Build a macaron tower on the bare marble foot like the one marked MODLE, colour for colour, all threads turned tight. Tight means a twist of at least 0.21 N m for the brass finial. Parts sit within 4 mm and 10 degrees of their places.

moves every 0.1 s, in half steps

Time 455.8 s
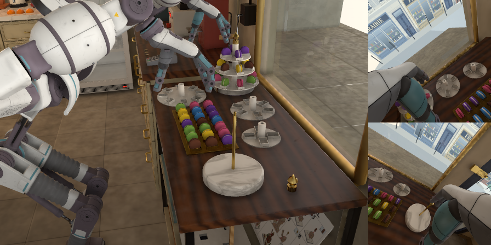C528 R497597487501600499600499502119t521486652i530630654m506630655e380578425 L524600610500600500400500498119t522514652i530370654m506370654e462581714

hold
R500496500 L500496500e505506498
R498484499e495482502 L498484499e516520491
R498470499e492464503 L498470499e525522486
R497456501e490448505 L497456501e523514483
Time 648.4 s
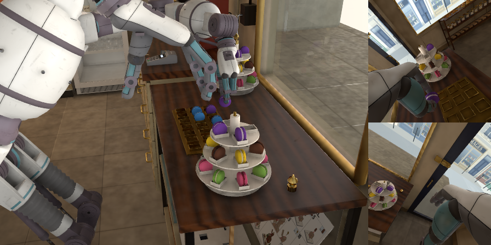C528 R491565404500600500600500502119t521486652i530630654m506630655e400596368 L535633541499600500480499598009t522464653i524424655m509445580e475582666

L522452380501498498500e564470405
L525452379499498497500e558470402
L525454379e554470398
L523460378498498499500e549474393
L523462376e541470392
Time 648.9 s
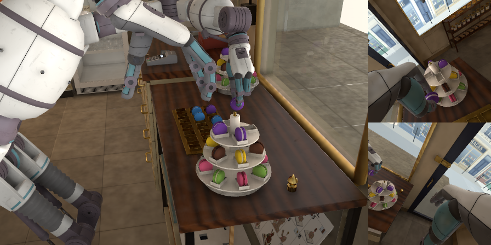C528 R491564404500600500600500502119t521486652i530630654m506630655e399596368 L541622510499600501479499598009t522464653i524424655m509445580e490574640

L523472378499498497500e538478388
L522486384e533488391
L518502402e524498409
L517504427499498497500
L509512459
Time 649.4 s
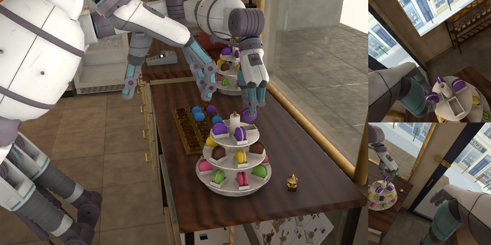C528 R491565403500600500600500502119t521486652i530630654m506630655e400596368 L546620485500600501478499598009t522464653i524424655m509445580e498571615

L504510484498498499500
hold
L501500503
hold
L500502500
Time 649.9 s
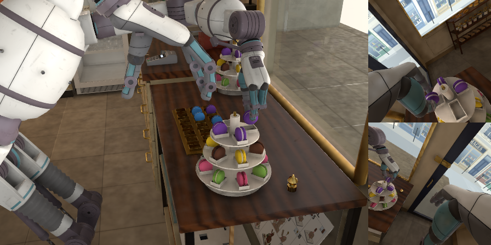C528 R491565404500600500600500502119t521486652i530630654m506630655e400596368 L547620484500600500477500597009t522464653i524424655m509445580e498572613

L497514497500498500500
L495524496500494500500t502494499i500506498
L494530498
L498524499
L500516500
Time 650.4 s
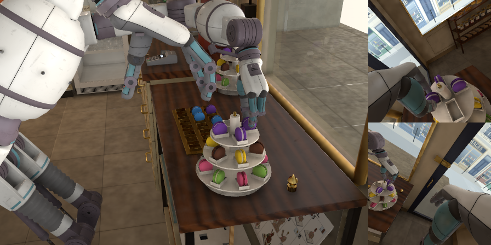C528 R491565404500600500600500502119t521486652i530630654m506630655e400597368 L546625483500600500475500597009t523464653i524424655m509445580e498574613

L500506500
hold
hold
hold
hold
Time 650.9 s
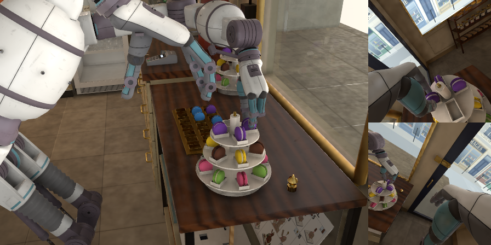C528 R491565403500600500600500502119t521486652i530630654m506630655e400596368 L546626483500600500475500597009t523464653i524424655m509445580e498574613

hold
hold
hold
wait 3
Lt500496499i500503499
Lt500499500i500501500
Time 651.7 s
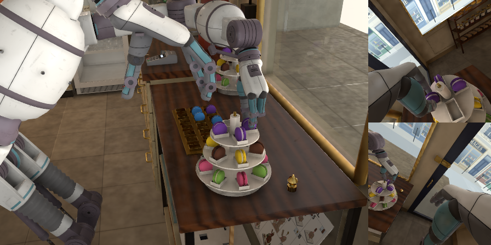C528 R491565404500600500600500502119t521486652i530630654m506630655e400596368 L546626483500600500475500597009t522464653i523423655m509445580e498574613

Lt500501500i500499500
hold
Lt500501500i500499500
Lt500501500i500499500
Lt500505500i499496500
Lt500504500
Lt500502500i499496500m500500502
Lt500499500m500499505
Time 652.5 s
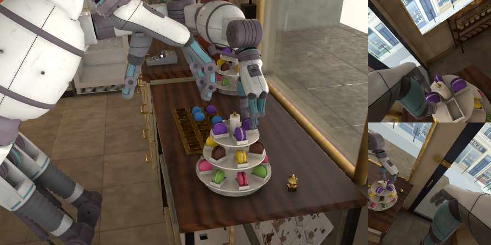C528 R491565404500600500600500502119t521486652i530630654m506630655e400596368 L546626483500600500475500597018t522469653i523417655m509445582e498574613

L500488500t499498500m500499506e498484499
L500460500m500501508
L499434508i500501500m500502506
L492428527500502500500m500501505
L489446556500504500500e486480553
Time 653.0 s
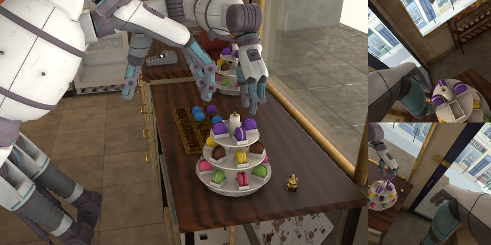C528 R491565403500600500600500502119t521486652i530630654m506630655e400597368 L545614487500600500475500597015t521467653i523417655m509446591e497569615

L484492592e481500583
L481532617500502500500m500500501e474524608
L478550626500502500500e463530619
L478552626e459534615
L477552624501502503500e454536609
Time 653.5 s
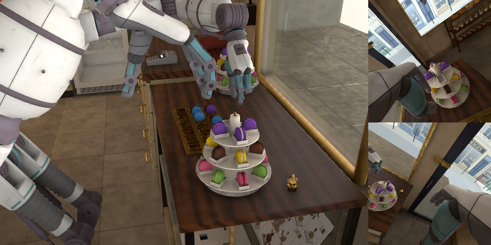C528 R491565404500600500600500502119t521486652i530630654m506630655e400597368 L540622516501600500477501597015t521467653i523417655m509446593e489572641

L475562623e448540609
L479550623499502502500e441532604
L478552626e437532598
L478554626501502503500e432534596
L477552624502504501500e431532587
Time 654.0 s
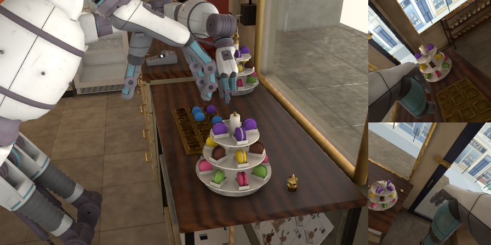C528 R491565404500600500600500502119t521486652i530630654m506630655e400597368 L533636547501600500479500598015t521467653i523417655m509446593e474582667

L477550622e426530583
L477552622e420528581
L479552623e422524571
L479558618501502503500e422526565
L480558608e427522556
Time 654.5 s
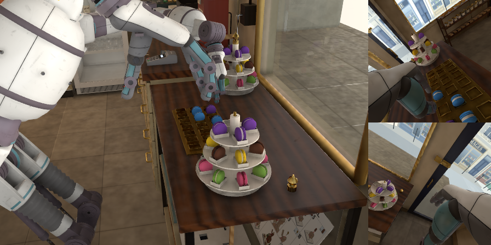C528 R491565404500600500600500502119t521486652i530630654m506630655e400597368 L527648575501600500480500598015t521467653i523417655m509446593e454589687

L485552591500504500500
L488546566
L493528540502502501500
L497514518
hold
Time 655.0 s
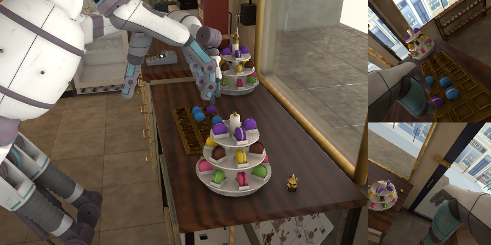C528 R491565404500600500600500502119t521486652i530630654m506630655e400596368 L524657590500600500482500598015t521467653i523417655m509446593e443593694

hold
hold
L500518500
L500534500
L500544500
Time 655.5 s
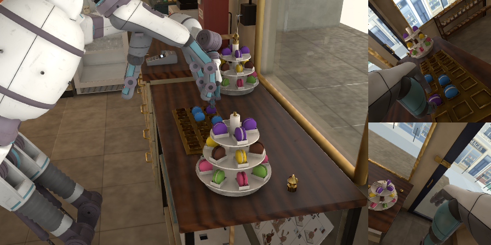C528 R491565404500600500600500502119t521486652i530630654m506630655e400596368 L524661590500600500482500598015t521467653i523417655m509446593e444594694

L502538501e503508497
L500524500
hold
L498500499
L500500500
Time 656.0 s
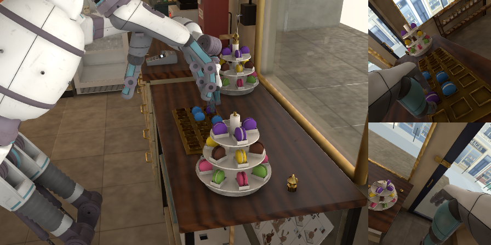C528 R491565403500600500600500502119t521486652i530630654m506630655e400596368 L524666590500600500482500598015t521467653i523417655m509446593e444595693

hold
Lt500496500i501506500
Lt500494500i501508500
Lt500494500i501508500
Lt500499499i500503499
Lt501495499i501506498m500500499
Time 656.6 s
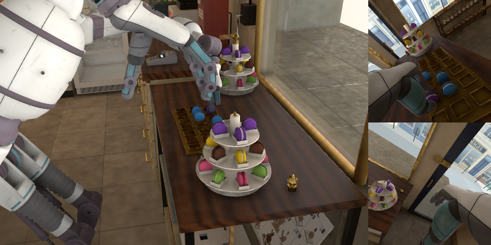C528 R491565403500600500600500502119t521486652i530630654m506630655e400596368 L525666590500600500482500598009t521464654i523423656m509446593e444595693

Lt501493498i501508497m500501496
Li501507498
L500496500m500500496
L500482500500498500500m500500496
L499460497500496500500m500500496
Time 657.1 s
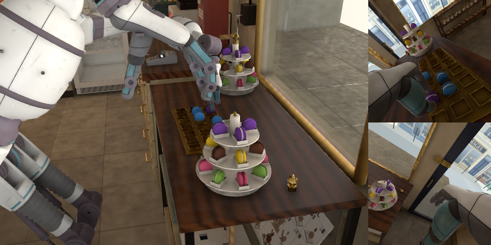C528 R491565404500600500600500502119t521486652i530630654m506630655e400596368 L525665590500600500482500598008t521464653i524424655m509446587e444595693

L502442477500484500500
L504432444500466500500m500500496
L505432412500452500500e533462480
L506438393500446500500e551458466
L507444387500446500500m500499498e565462452
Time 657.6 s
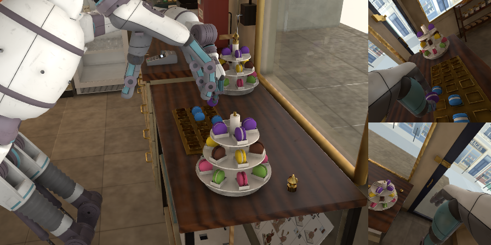C528 R491564404500600500600500502119t521486652i530630654m506630655e400596368 L526650578500600500458500591008t521464653i524424655m509446582e450587690

L506448383500446500500e577468439
L506448383499446497500e580470430
L506450383499446497500e589472412
L508450383501446498500e591466400
L509452381501446498500e595466384
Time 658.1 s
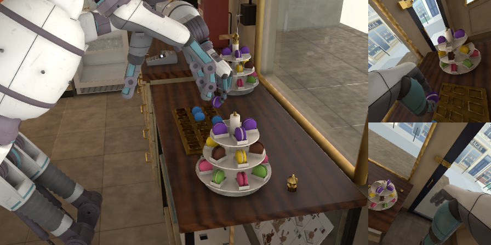C528 R491565404500600500600500502119t521486652i530630654m506630655e400597368 L528636546499600500418499558009t521464653i524424655m509445581e471579671

L509448379501446498500e591462372
L507458381500446500500e586464357
L510450378501446498500e578454346
L507460379503444499500e569456336
L507466381503446499500e556462329
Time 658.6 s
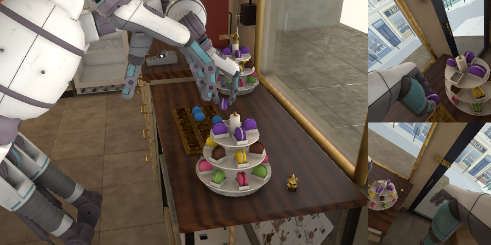C528 R491565404500600500600501502119t521486652i530630654m506630655e400596368 L530624516499600499401499514009t521464653i524424655m509445581e492569635

L507472385503448499500e542466334
L505486403503456499500e529482357
L504494427501464498500e517490389
L502504456501476498500e509498426
hold
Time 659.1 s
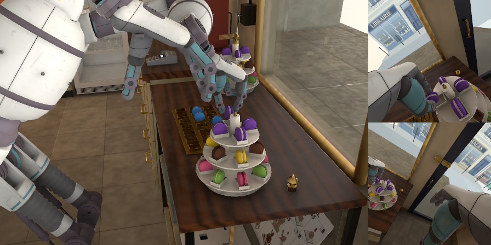C528 R491565403500600500600500502119t521486652i530630654m506630655e400596368 L532620494500600500402500479009t521464653i524424655m509445581e498565604

hold
hold
L500500500
hold
hold
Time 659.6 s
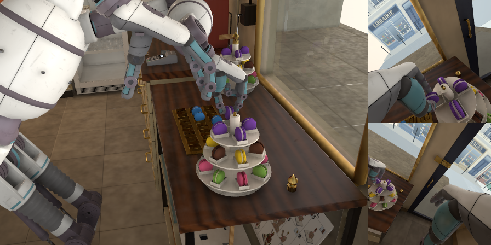C528 R491565404500600500600500502119t521486652i530630654m506630655e400596368 L532620493500600500403500478009t521464653i524424655m509445581e498565603

hold
L500500500
hold
hold
hold
L502512494500498500500
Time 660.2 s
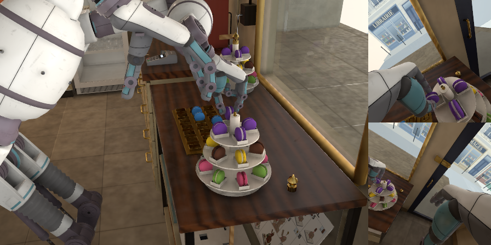C528 R491565403500600500600500502119t521486652i530630654m506630655e400597368 L532621493500600500403500478009t521464653i524424655m509445581e499565603

L504522491
L503528493
L501524496
L500516500
L500506500
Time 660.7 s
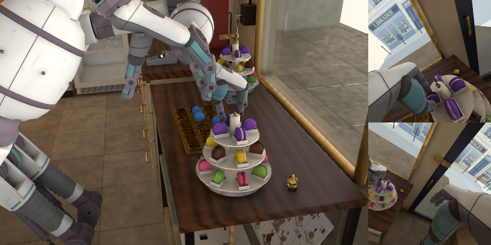C528 R491565403500600500600500502119t521486652i530630654m506630655e400597368 L533626492500600500403500477009t521464653i524424655m509445581e499568601

hold
hold
hold
Lt501496499i501503499
Lt501500500i500501500
Lt500501500i500499500
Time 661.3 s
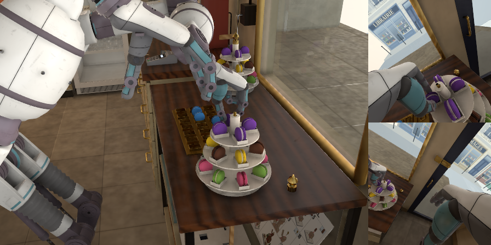C528 R491565404500600500600500502119t521486652i530630654m506630655e400597368 L533626492500600500403500477010t522464653i524423655m509445581e499568601

hold
Lt500501500i500499500
Lt500501500i500499500
Lt500505500i499495500m500500501
Lt500506500i499492500m500500503
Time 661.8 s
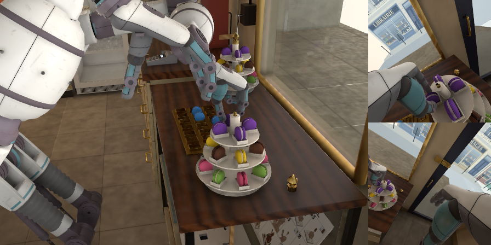C528 R491565403500600500600500502119t521486652i530630654m506630655e400597368 L533626492500600500403500477014t521467653i523421655m509445581e499568601

Lt500504500m500503505
Lt500501500m500501508
Lt500499500m499500508
Lm499498506
L500486500m500500503
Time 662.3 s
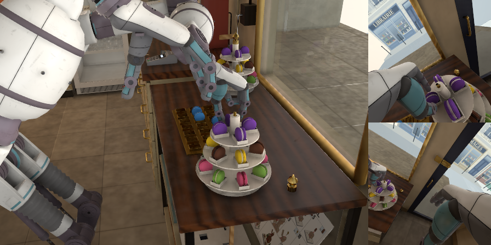C528 R491565403500600500600500502119t521486652i530630654m506630655e400597368 L533626492500600500403500477020t521470653i523414655m508446591e499568601

L500460500m500499502
L500432500e494460500
L498412499e493450497
L498412499e490450498
L500428500e489448496
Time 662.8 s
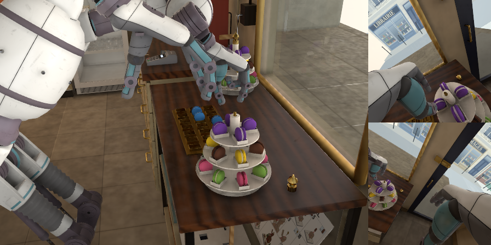C528 R491565403500600500600500502119t521486652i530630654m506630655e400597368 L533610492500600500403500477020t521470653i523414655m508445593e498559601

L502454501e489452496
L501474498
hold
hold
hold
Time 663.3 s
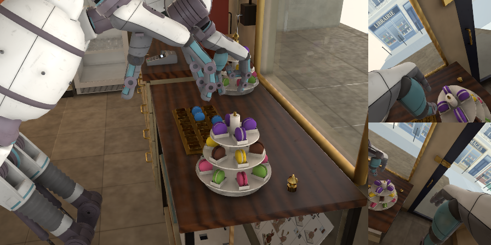C528 R491565403500600500600500502119t521486652i530630654m506630655e400597368 L533604492500600500403500477020t521470653i523414655m508445593e496553601

hold
hold
L499500502
hold
L501500503
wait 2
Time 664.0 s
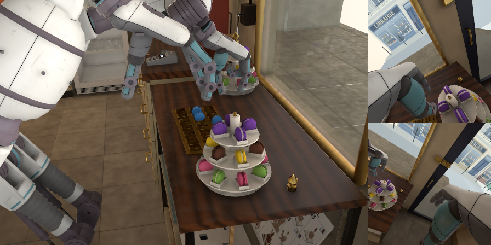C528 R491565404500600500600500502119t521486652i530630654m506630655e400597368 L533603492500600500403500477020t521470653i523414655m508445593e496553601

hold
Lt500501500i500498500m500500501
Lt500510502i501487502m499500513
Lt500526502i503474502m498482542
Lt500535500i507466499m499455555
Lt500531497i507471496m501429542
Lt500519496i508484496m502451518
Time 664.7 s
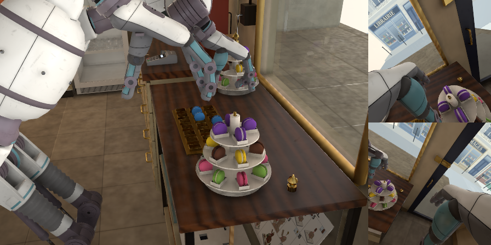C528 R491565404500600500600500502119t521486652i530630654m506630655e400597368 L533604492500600500403500477096t521505654i529377655m507401652e496553601

Lm502472501
Lm501488500
hold
Lm500496500
hold
hold
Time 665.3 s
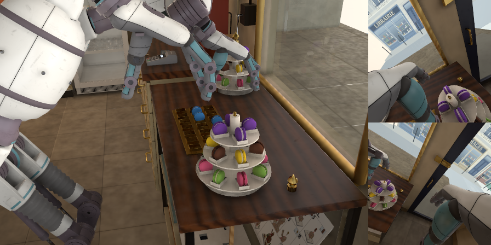C528 R491565403500600500600500502119t521486652i530630654m506630655e400597368 L533603492500600500403500477119t521513652i534371653m509370654e496553601

hold
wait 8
L512496492500514500500t500492501i500507501m500504500
L529496481500530500500t500489501i500511501m500507500
L555510467500548500500t500488501i500512501m500510500
L574530457500558500500t500489500i500511500m500510500e508536507
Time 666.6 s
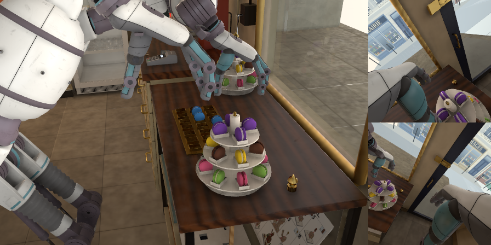C528 R490565404500600500600500502119t521486652i530630654m506630655e400597368 L540604488500600501400500501100t521501653i534383655m509379654e497555602

L582546452499564502500t500489500i500510500m500511500
L583550450497566501500t500489500i500510500m500511500
L579556451496568499500t500489500i500510500m500511500
L573562453496568499500t500489500i500511500m500510500e510566485
L568568457496568499500t500490500i500511500m500510500
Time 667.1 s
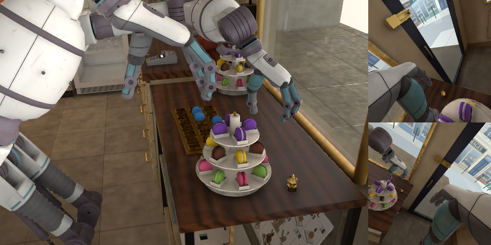C528 R491565404500600500600500502119t521486652i530630654m506630655e400597368 L559618476499600502417498555065t521484653i534401655m509396654e499570599

L563572458496566499500t500491500i500511500m500511500
L557582464496566499500t500491500i500505500m500511500
L550582465496564499500t500493500i500505500m500511500
L542586473496564499500t500498500i500504500m500504500
L537590476498562499500t500498500m500503500e494566425
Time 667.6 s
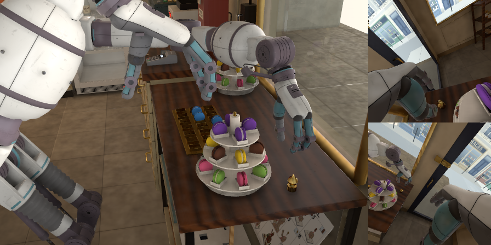C528 R491565404500600500600500502119t521486652i530630654m506630655e400597368 L572639468499600501460499592043t521474653i534411655m509410654e500589586

L531588482498558499500t500496500i500502500m500502500e492542420
L523580483498554499500t500501500m501500500e487532411
L515560489499544497500t500500499m500501500e485522422
L507548492501530498500t500501500e485510437
L505524498501516498500t500499500e493498463
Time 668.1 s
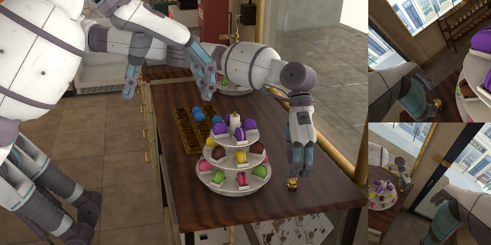C528 R491565403500600500600500502119t521486652i530630654m506630655e400596368 L576655465499600500497500600041t521473653i534412655m509412654e497597567

hold
hold
hold
hold
L499524504
